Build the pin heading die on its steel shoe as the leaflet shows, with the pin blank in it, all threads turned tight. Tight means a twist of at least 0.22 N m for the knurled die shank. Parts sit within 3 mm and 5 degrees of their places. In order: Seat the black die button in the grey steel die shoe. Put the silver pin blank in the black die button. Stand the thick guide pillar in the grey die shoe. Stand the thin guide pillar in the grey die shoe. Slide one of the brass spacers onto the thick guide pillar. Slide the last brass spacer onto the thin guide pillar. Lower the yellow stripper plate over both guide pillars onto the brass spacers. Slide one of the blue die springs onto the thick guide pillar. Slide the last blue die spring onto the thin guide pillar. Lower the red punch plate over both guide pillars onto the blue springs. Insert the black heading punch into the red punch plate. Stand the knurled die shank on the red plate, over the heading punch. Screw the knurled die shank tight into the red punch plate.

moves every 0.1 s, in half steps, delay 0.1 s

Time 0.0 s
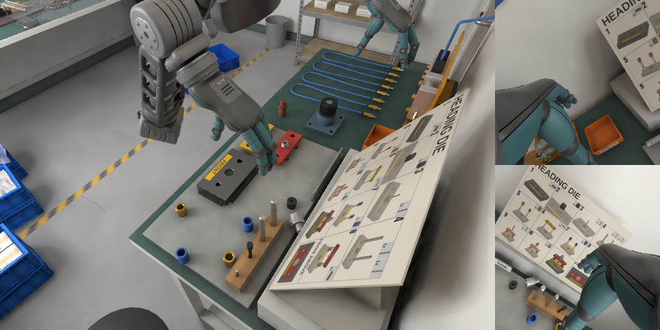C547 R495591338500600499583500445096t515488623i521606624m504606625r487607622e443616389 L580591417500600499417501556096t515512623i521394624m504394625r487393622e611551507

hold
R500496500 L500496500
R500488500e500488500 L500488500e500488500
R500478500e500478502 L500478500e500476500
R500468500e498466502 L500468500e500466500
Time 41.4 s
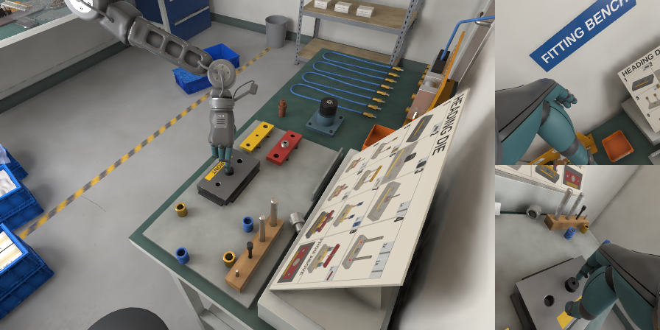C547 R483648387500600500493500400025t515522624i515581627m506543574r490540566e406558436 L580541417500600499417501556096t515512623i521394624m504394625r487393622e611501507

Ri500490498
hold
R499492496t500504500i500494500
R500474492500496500500
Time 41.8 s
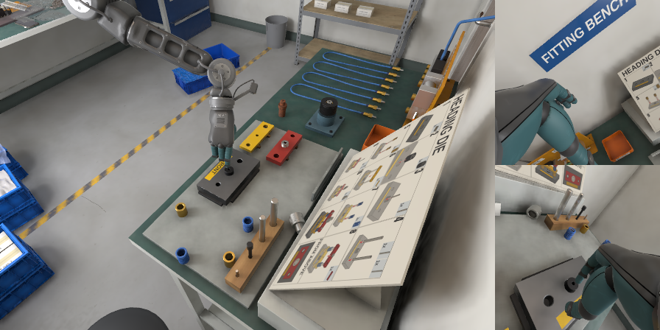C547 R483647387500600500493500400019t515523624i515571625m506543574r490540566e406558436 L580541417500600499417501556096t515512623i521394624m504394625r487393622e611501507

R504462471501484504500t500504500i500495500
R506464435500466508500t500504500i500494500
R508468406498452511500t500504500e483456387
R510470395498444511500t500502499i500497499e488440372
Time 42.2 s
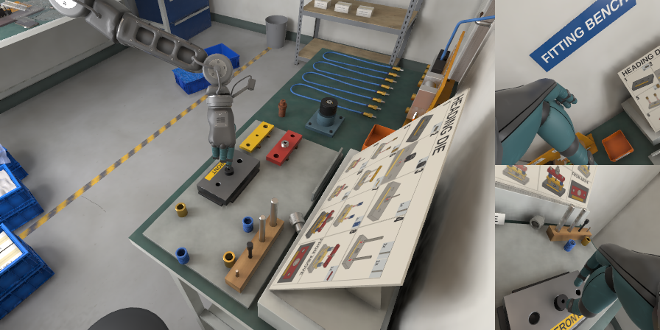C547 R484640375495600499516500401011t515528624i516565626m506543574r490540566e402552421 L580541417500600499417501556096t515512623i521394624m504394625r487393622e611501507

R510472395497442513500t501509498i501490497m500500499r500500499e498432371
R510476395494442511500t500502499i500497499m500500501r500500501e508426377
R512482395494442511500t500508498i501492498m500500499r500500498
R509486394494442510500t501512496i502487496m500500497r500500497
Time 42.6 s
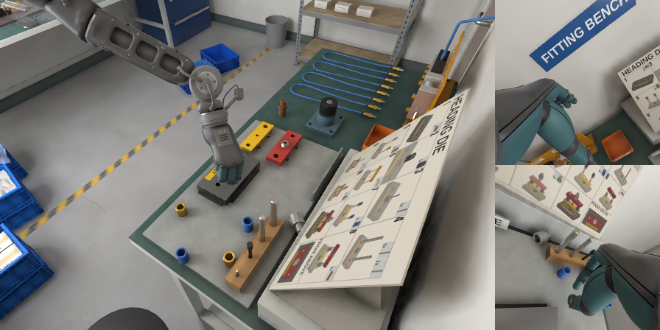C547 R486635353488599491556500417002t516534623i516558624m506543574r490540566e404536395 L580541417500600499417501556096t515512623i521394624m504394625r487393622e611501507

R511490393492442510500t501516495i502484494
R509496394492442508500t499492503i498510503m500500502r500500502
R509500402491446506500m500500502
R506502417491454504500m500500502
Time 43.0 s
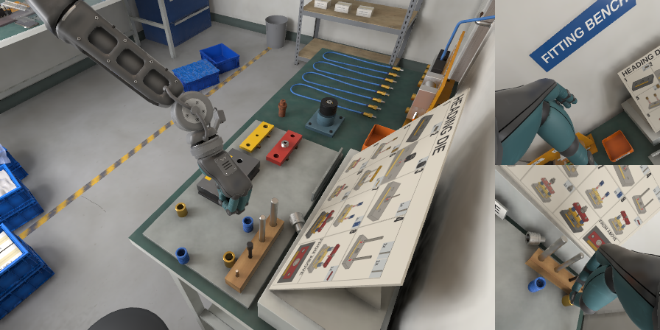C547 R488633330488597480585500448002t515534624i516559625m506543573r490540565e414523376 L580541417500600499417501556096t515512623i521394624m504394625r487393622e611501507

R505504431493460504500m500500501
R506504441495466503500
R504508452494474501500
R502516465494480501500
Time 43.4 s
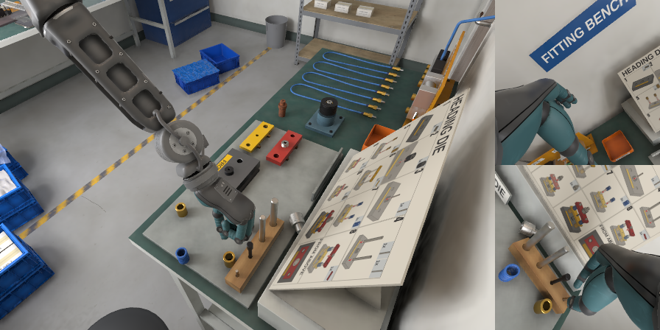C547 R490634316492596472596500471007t515530625i515563625m506543574r490540566e421520370 L580541416500600499417501556096t515512623i521394624m504394625r487393622e611501507

R504520471496482501500
R505516466496482501500
R503514467496482501500
R503522469496482501500
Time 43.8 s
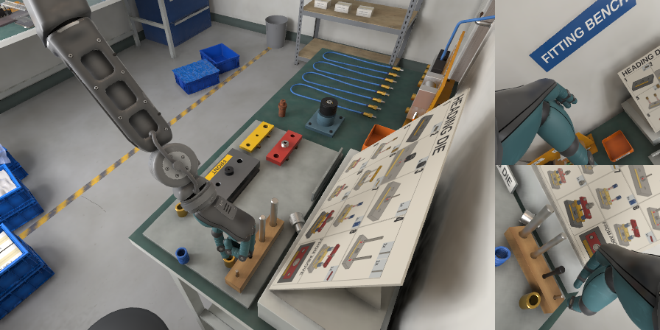C547 R490638309495594468599500484008t515530625i515563625m506543574r490540566e427524367 L580541417500600499417501556096t515512623i521394624m504394625r487393622e611501507

R504530471496482501500
R504526479498488500500
hold
R500502498500498500500
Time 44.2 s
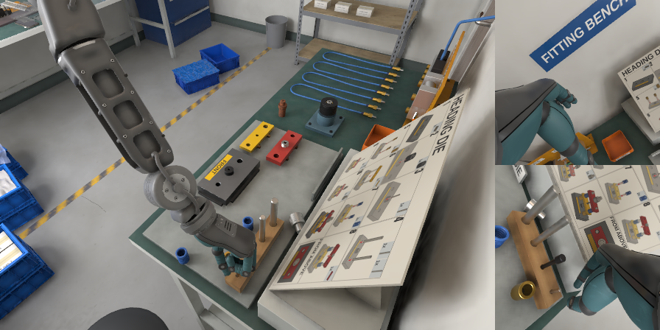C547 R491642305498594466600499493008t515530625i515563625m506543574r490540566e431529366 L580541417500600499417501556096t515512623i521394624m504394625r487393622e611501507

hold
hold
R503512514
R505526521500502502500
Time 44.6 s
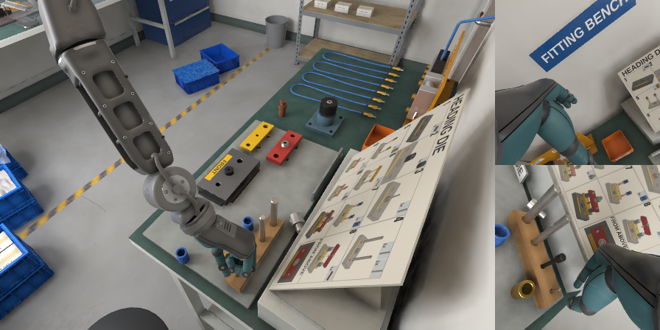C547 R491643305498594466600500493008t515530625i515563625m506543574r490540566e431530367 L580541416500600499417501556096t515512623i521394624m504394625r487393622e611501507

R505534521
R504530507
R500520502
hold
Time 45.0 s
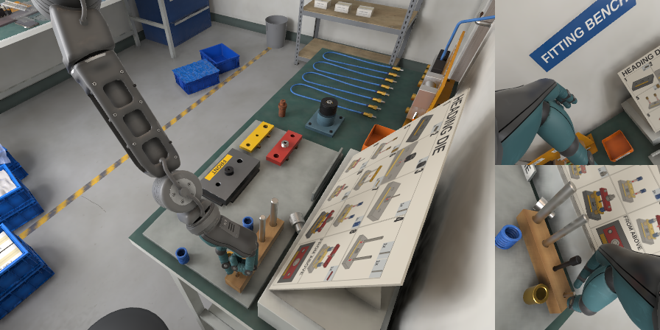C547 R491649308497594466600500492008t515530625i515563625m506543574r490540566e432534368 L580541417500600499417501556096t515512623i521394624m504394625r487393622e611501507

hold
hold
R498502500t500506500i501495500
R496502501
Rt500506500i500495500
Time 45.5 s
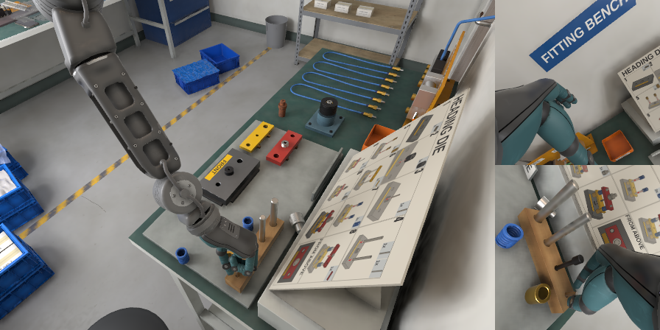C547 R491650308497594466600500492002t515534625i516559626m506543574r490540566e432535368 L580541417500600499417501556096t515512623i521394624m504394625r487393622e611501507

Rt500505500i500495500
Rt500505500i500495500
Rt500505500i501494500
Rt501504498i501496498
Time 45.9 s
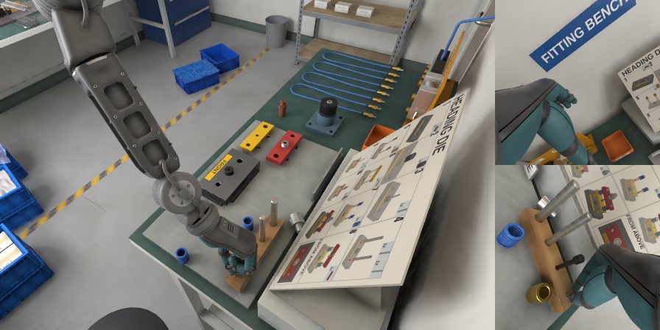C547 R491649308497594466600500493000t515538625i516556626m506543574r490540566e432534368 L580541417500600499417501556096t515512623i521394624m504394625r487393622e611501507

Rt501508497i502492497m500500497r500500498
Rt501509496i501491496r500500497
Rt501510497i501491497m500500497r500500497
Rm500500497r500500497
